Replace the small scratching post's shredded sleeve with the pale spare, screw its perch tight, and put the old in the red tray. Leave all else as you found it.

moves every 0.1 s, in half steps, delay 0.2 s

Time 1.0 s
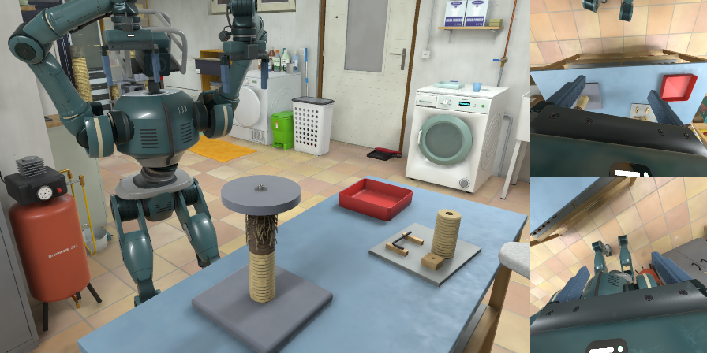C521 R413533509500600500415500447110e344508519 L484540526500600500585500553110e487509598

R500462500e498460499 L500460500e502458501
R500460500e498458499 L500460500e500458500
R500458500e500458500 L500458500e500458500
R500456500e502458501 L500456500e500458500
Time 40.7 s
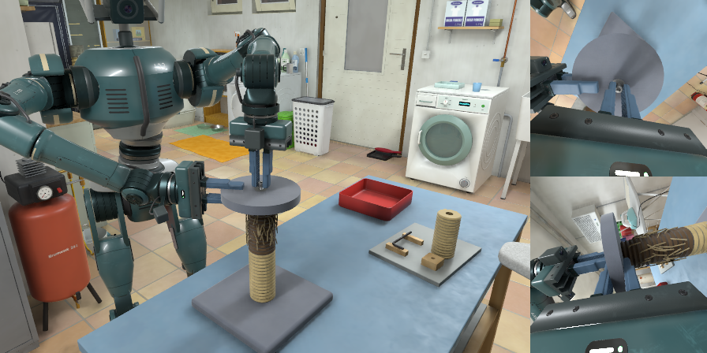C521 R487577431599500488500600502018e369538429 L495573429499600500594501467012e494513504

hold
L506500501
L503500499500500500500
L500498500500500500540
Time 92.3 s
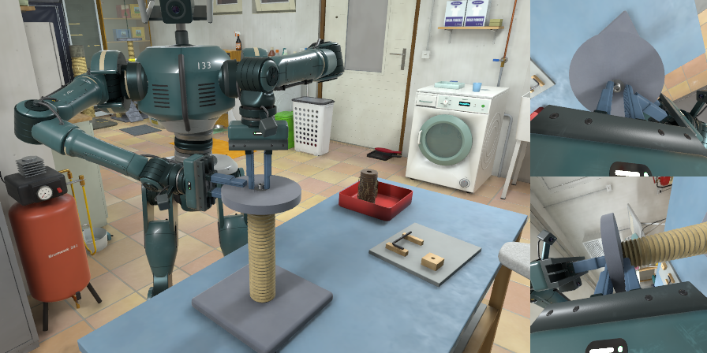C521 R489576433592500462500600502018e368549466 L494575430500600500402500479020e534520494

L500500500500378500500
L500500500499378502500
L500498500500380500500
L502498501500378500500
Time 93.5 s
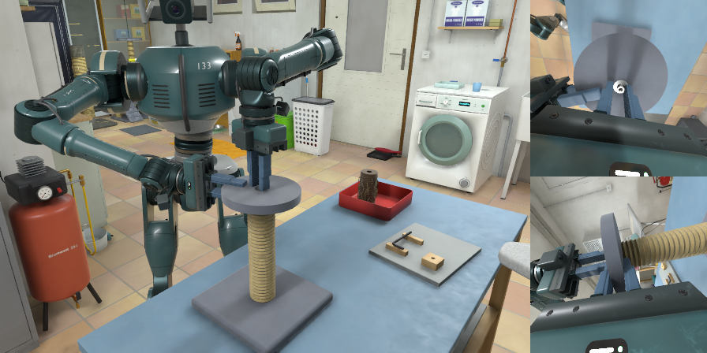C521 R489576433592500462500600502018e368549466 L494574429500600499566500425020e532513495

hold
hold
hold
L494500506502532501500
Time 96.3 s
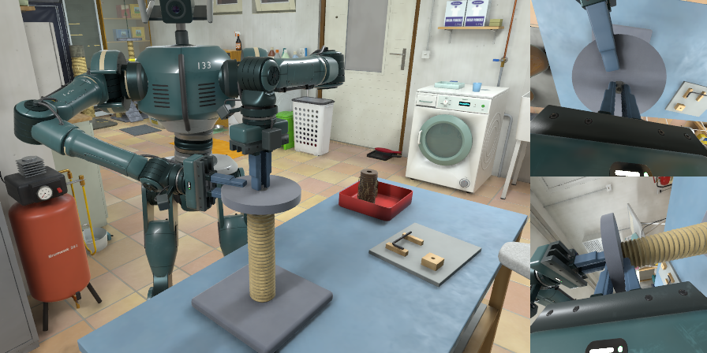C521 R489576433592500462500600502018e368549466 L495574429500600498588501548012e535525493

L494502506503624499500
L494500506503594499500
L494500506502546501500
hold
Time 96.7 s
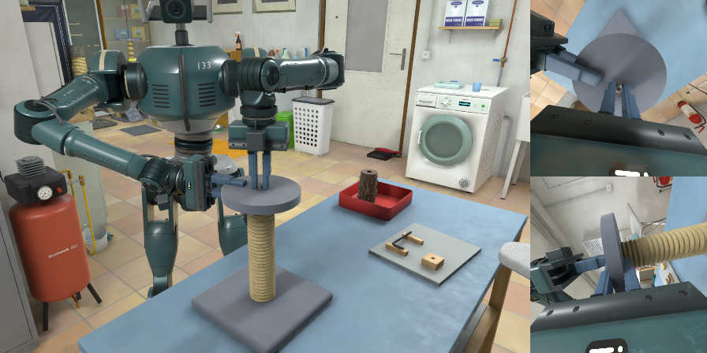C521 R489576433592500462500600502018e368549466 L495575429500600499597500474012e535525493

hold
L499498502500500500500
hold
hold
hold
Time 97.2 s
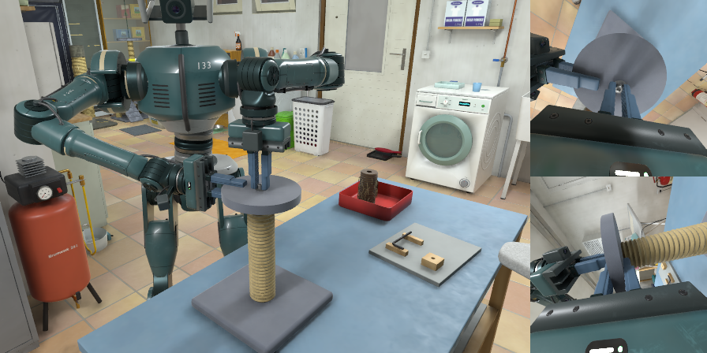C521 R489576433592500462500600502018e368549466 L495575429500600498594500465012e535526493

L499498502500500500500
hold
hold
hold
L500500500
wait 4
L499500502500500500510
L500500500500500500508
hold
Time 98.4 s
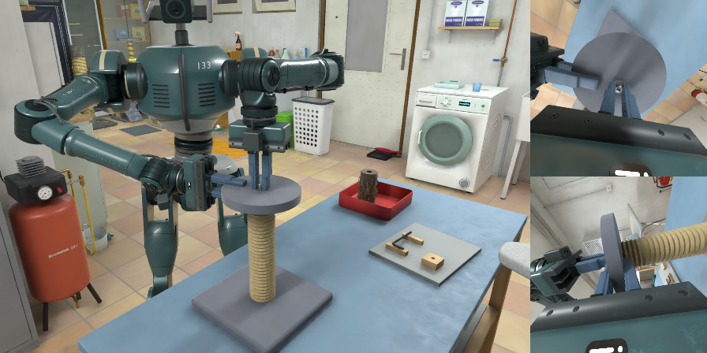C521 R489576433592500462500600502018e368549466 L495575429500600498594500465012e535526493

hold
L498500504502476501500
L494500506502428501500
L494500506502392501500
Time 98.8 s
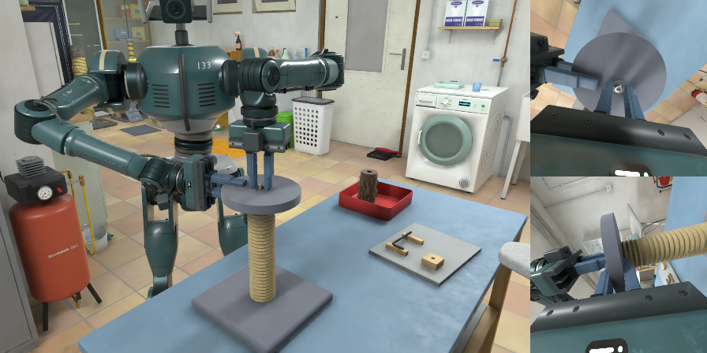C521 R489576433592500462500600502018e368549466 L495575429500600498594500465020e535526493

L496498503502382501500
L500500500500380500500
L500500500500378500500
L500500500500378500500e499490502
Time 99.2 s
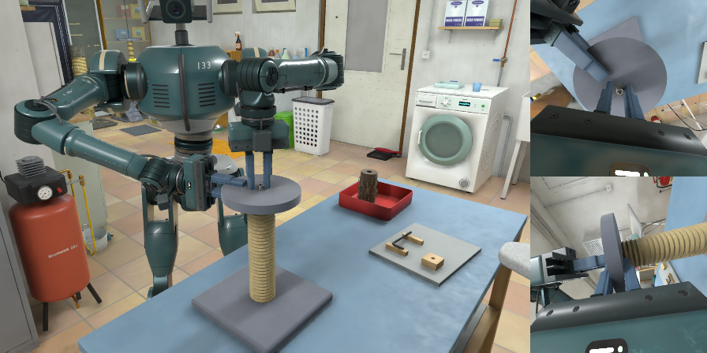C521 R489576433592500462500600502018e368549466 L494575430499600500595501530020e535525493

L500498500500378500500
L500498500500378500500
L500500500499378502500
L500500500497378501500
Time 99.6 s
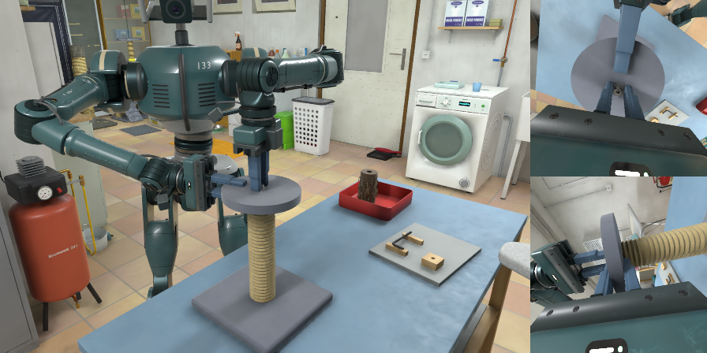C521 R489576433592500462500600502018e368549466 L494574430500600500525500597020e534524493

L500500500500378500500e499490502
L500500500500380500500
L500500500500380500500
L499500502500378500500
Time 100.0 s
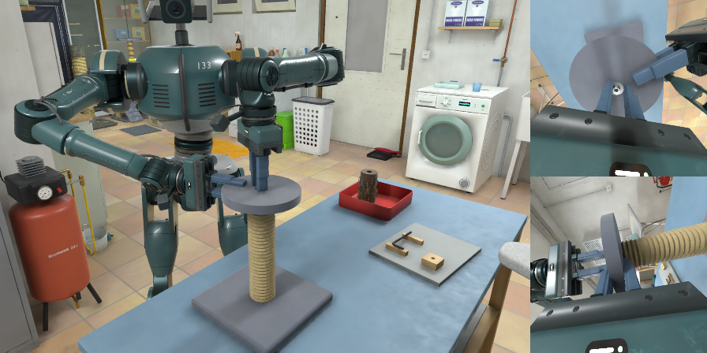C521 R489576433592500462500600502018e368549466 L494575430499600500450500586020e534523494

L499500502500378500500
L499500502500378500500e498486504
L499498502500378500500
L500498500500378500500
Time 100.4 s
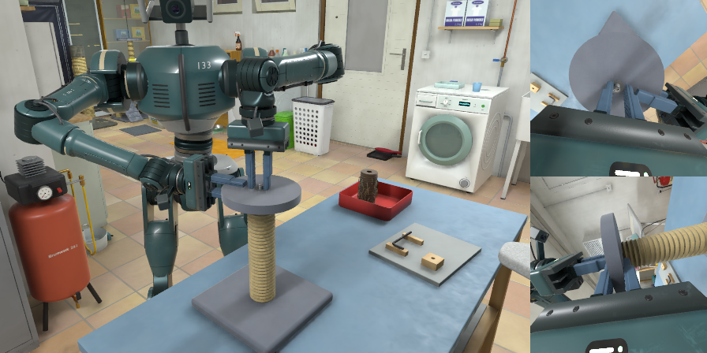C521 R489576433592500462500600502018e368549466 L494575430500600500400500505020e534520494

L500500500499378502500
L500500500499380502500
L500500500500378500500
L500500500500378500500e492484498
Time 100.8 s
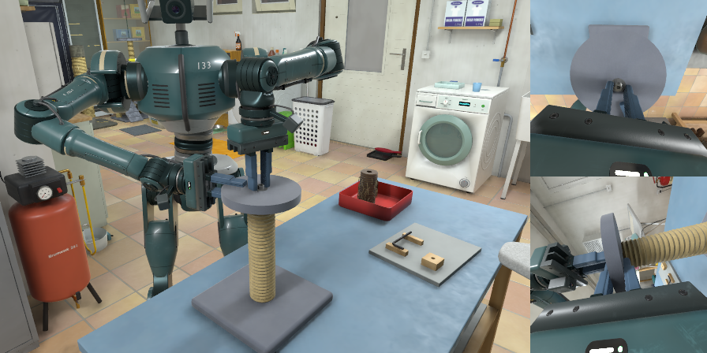C521 R489576433592500462500600502018e368549466 L494575430499600500426499433020e534519494

L500500500500378500500
L502498501500378500500
L500500500499380502500
L500500500499406502500
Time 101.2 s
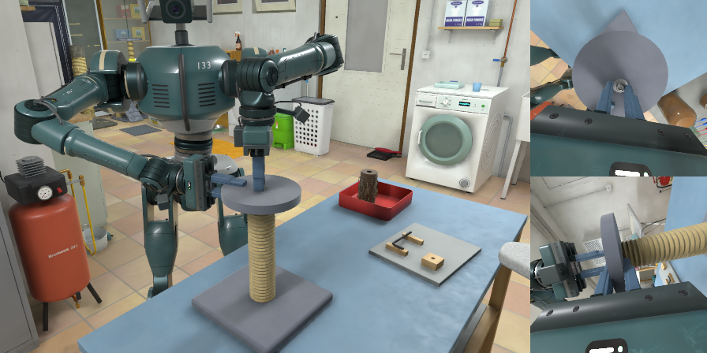C521 R489576433592500462500600502018e368549466 L494575430500600499506499400020e533516494

L499500502500452500500
hold
hold
hold
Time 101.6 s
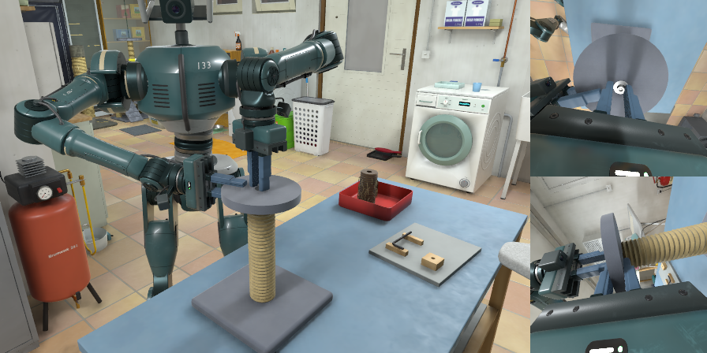C521 R489576433592500462500600502018e368549466 L494575430500600499565500424020e533514495

L500500500502500501500
L500500500502500501480
hold
hold
hold
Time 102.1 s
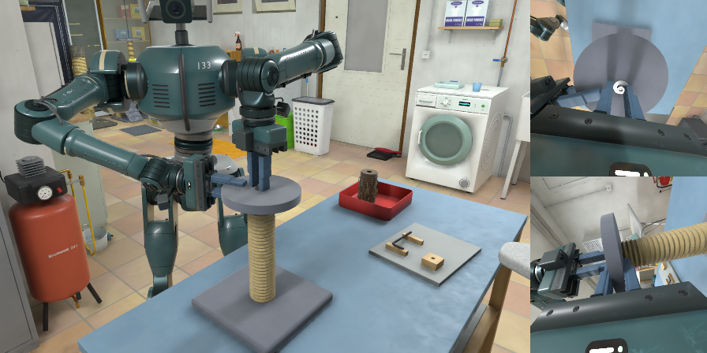C521 R489576433592500462500600502018e368549466 L494575429500600500565500424019e532515495

hold
hold
L494500506500528500500
L494500506500574500500
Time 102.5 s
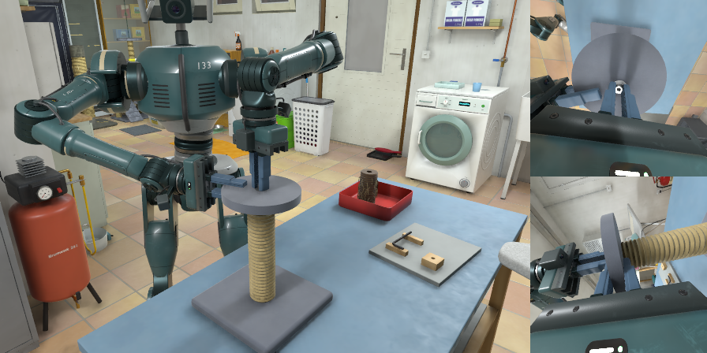C521 R489576433592500462500600502018e368549466 L495575429500600499566500424011e532515495

L494500506502608501500
L497500505502622501500
L497500505503624499500
L495500504501622498500e501508498
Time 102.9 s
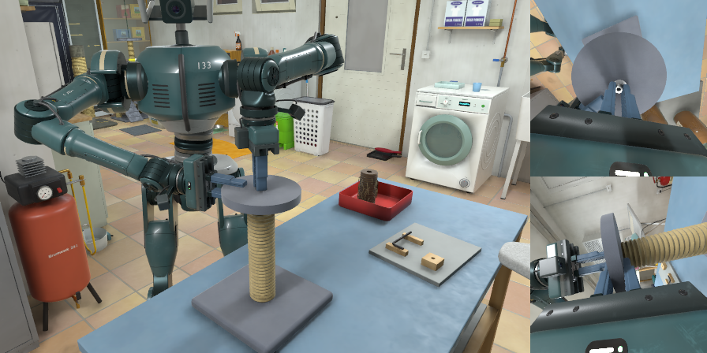C521 R489576433592500462500600502018e368549466 L495575429499600499504499400011e533517495

L495500504500624500500
L495500504502624501500
R499498502 L495500504502624501500
L495500504502624501500
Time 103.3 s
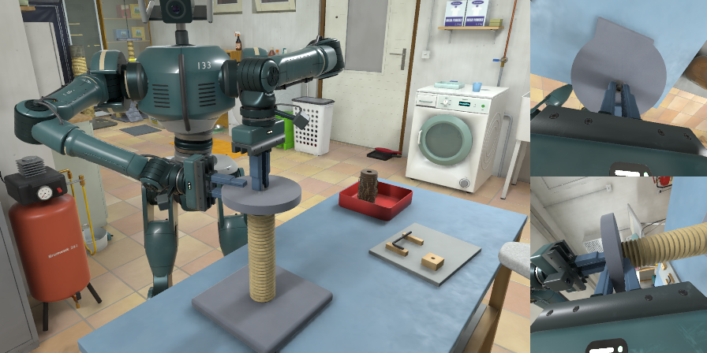C521 R489576433592500462500600502018e368549466 L495575429500600499433499426011e534518494

L494500503500624500500
L494500503500624500500e499504497
L494500503500624500500
L494500503503624499500
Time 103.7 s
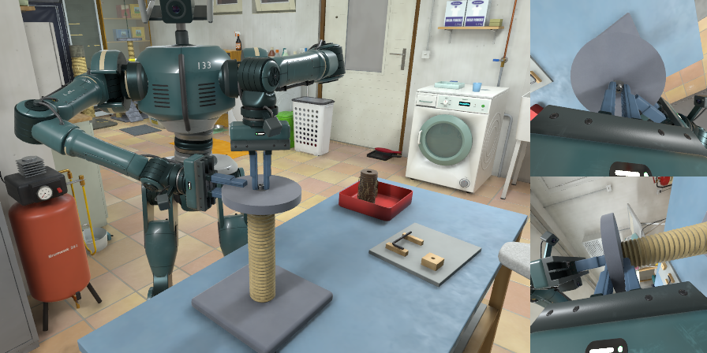C521 R489576433592500462500600502018e368549466 L495575429500600499401500517011e534521494

L494500503503624499500
L494500503502626501500
L494500503502624501500
L494500503502624501500
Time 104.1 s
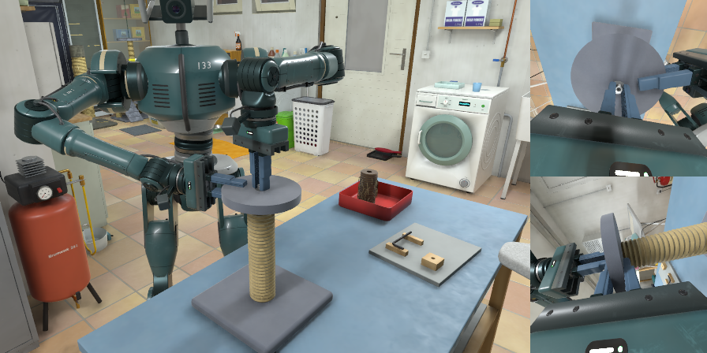C521 R489576433592500462500600502018e368549466 L495575429500600499452501588011e534523494

L494500503502624501500
L494500503502624501500e500502500
L493500505502624501500
L493500505502624501500
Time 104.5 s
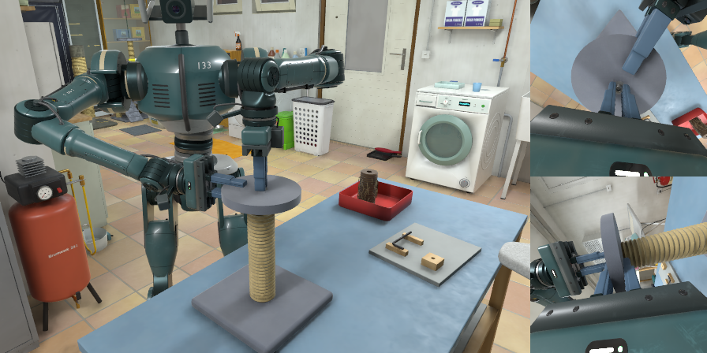C521 R489576433592500462500600502018e368549466 L495575429500600499527501596011e535524493

L493500505502624501500
L493500505502624501500
L494500506503624499500
L494500506503624499500
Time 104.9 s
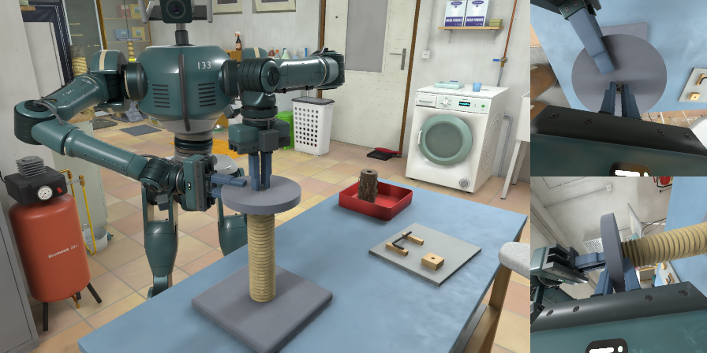C521 R489576433592500462501600502018e368549466 L495575429500600499592501539011e535525493

L494500506503598499500
L495500504502550501500
L495500504502516501500
hold
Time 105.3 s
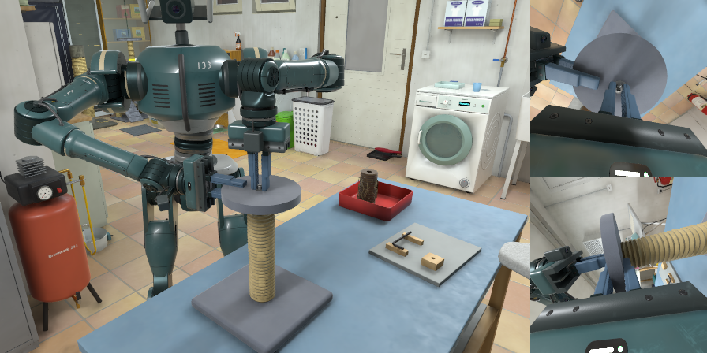C521 R489576433592500462501600502018e368549466 L495575429500600499594500466011e535526493

hold
L496500507500500500510
L496500507500500500509
hold
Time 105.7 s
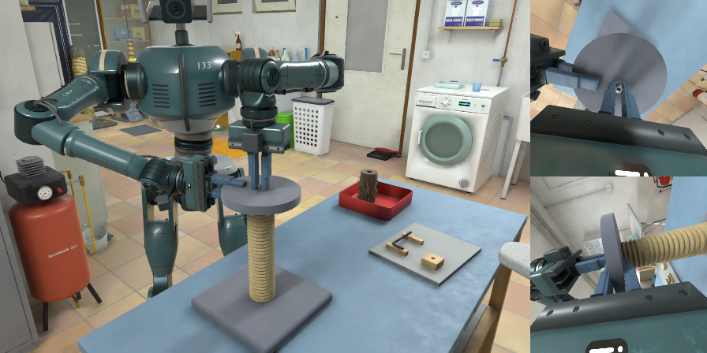C521 R489577433592500462501600502018e368549466 L495575429499600499593500464013e535527493

hold
L500500500502474501500
L500500500502428501500e497490501
L500500500500392500500
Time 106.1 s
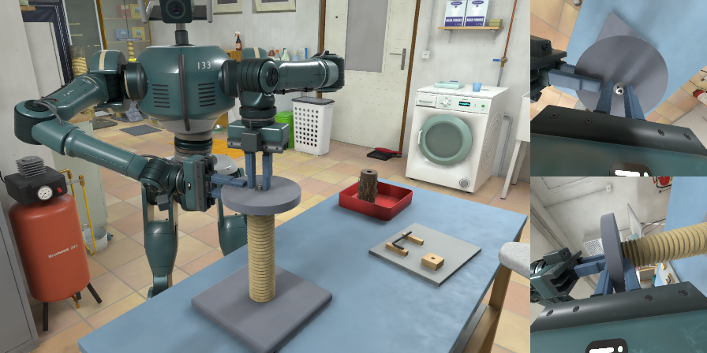C521 R489577433592500462500600502018e368549466 L494575430499600499594500465020e535527493

L500498500500382500500
L499498502500380500500
L499500502500380500500
L499500502500378500500
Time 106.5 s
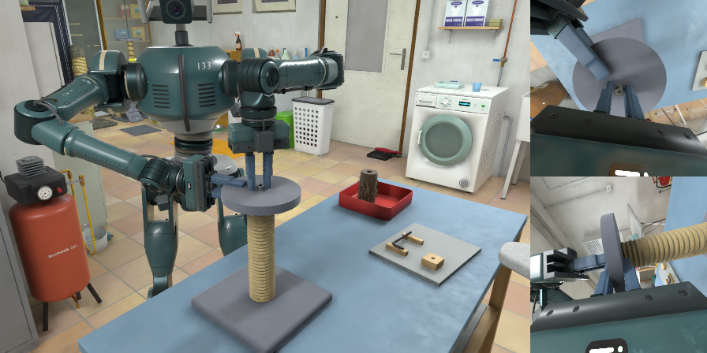C521 R489577433592500462500600502018e368549466 L494575430499600500587501549020e535525493

L500498500500378500500
L500498500500380500500
L499500502500380500500e499488502
L499500502500380500500
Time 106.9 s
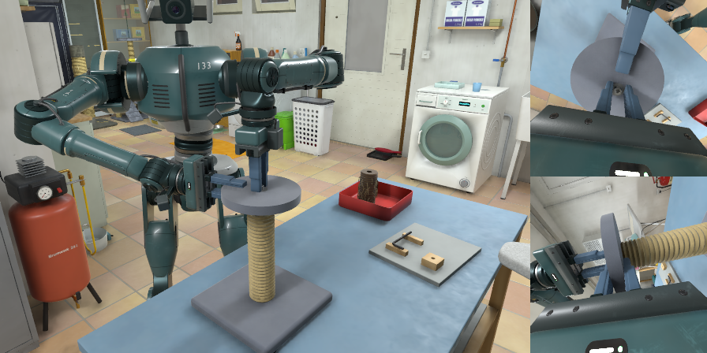C521 R488577433592500462500600502018e368549466 L494575430499600500527500596020e535524493

L501498503498380499500
L501498503498380499500
L500498500500380500500
L500500500499406502500
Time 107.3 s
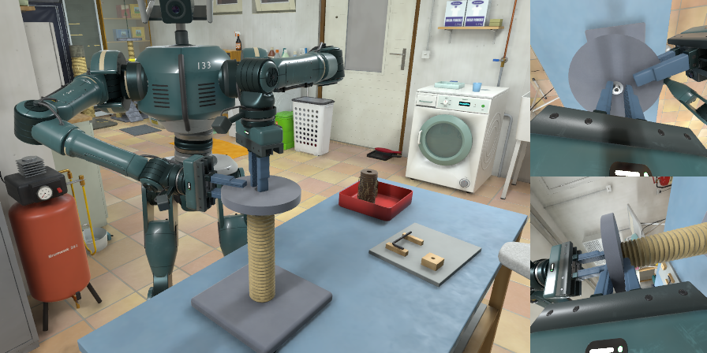C521 R488577433592500462500600502018e368549466 L494575430500600500443500582020e534522494

L499500502500452500500
hold
hold
hold
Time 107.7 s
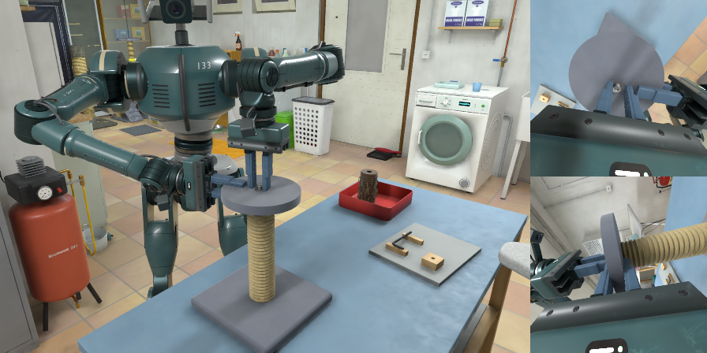C521 R489577433592500462500600502018e368549466 L494575430500600500409500541020e534522494

L500500500500500500480
hold
L499500502
hold
L495500504499528502500
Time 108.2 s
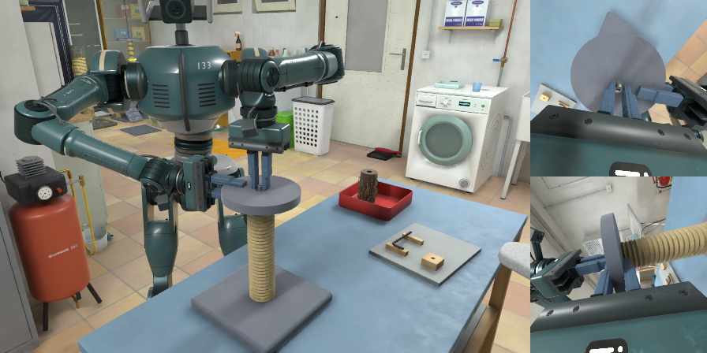C521 R489577433592500462500600502018e368549466 L495575429500600500409500540012e534522494

L495500504499574502500
L495500504500606500500
L494500503500618500500e497502496
L493500505502604501500
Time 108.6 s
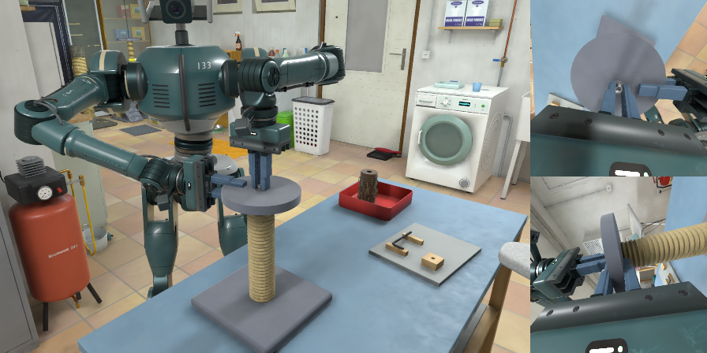C521 R489577433592500462501600502018e368549466 L495575429500600499427500568012e535523494

L493500505502574501500
L493500505502550501500
R499498502 L499498502500488500500
hold
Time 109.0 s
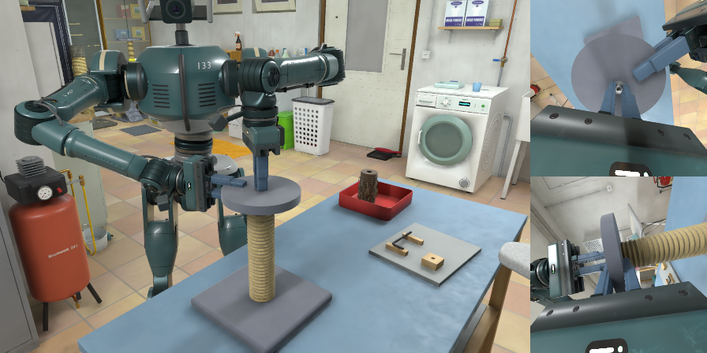C521 R488577433592500462501600502018e368549466 L495575429500600499478501598012e535523494

hold
hold
hold
L499498502500548500500
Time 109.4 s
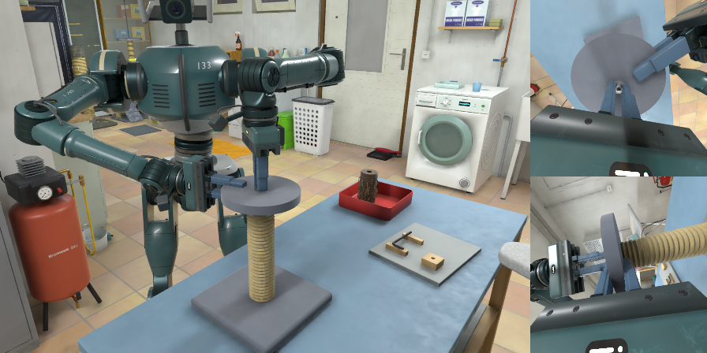C521 R488577433592500461501600502018e368549466 L495575429500600499473501596012e535523494

L499498502500596500500
L499498502501618498500
R500498500500500500500 L499498502501614498500
L498498504500588500500
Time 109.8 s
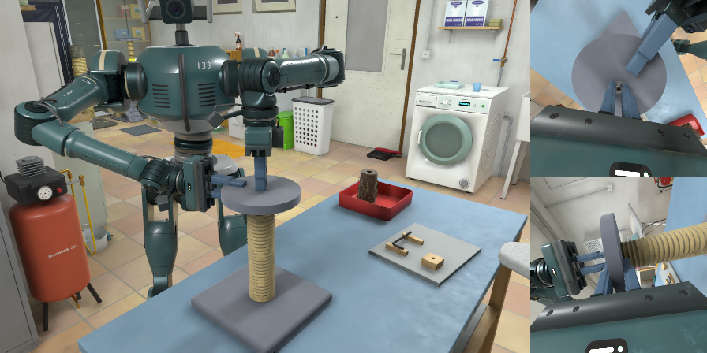C521 R488577433592499462501600501018e368549466 L495575429500600499517501599012e535524494

L498498504500558500500
L500498504500542500500
L500498504501540498500
L500498504501540498500
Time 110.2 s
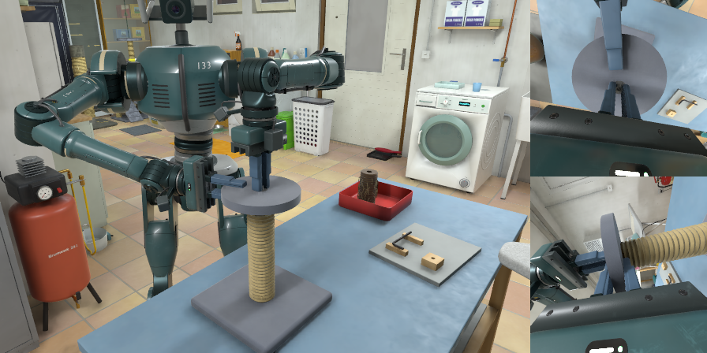C521 R488577433592499462501600501018e368550466 L495575429500600498571501571012e535525494

L500498504503544499500
L500498504503572499500
L500498504501594498500e500498500
L499498502500480500500
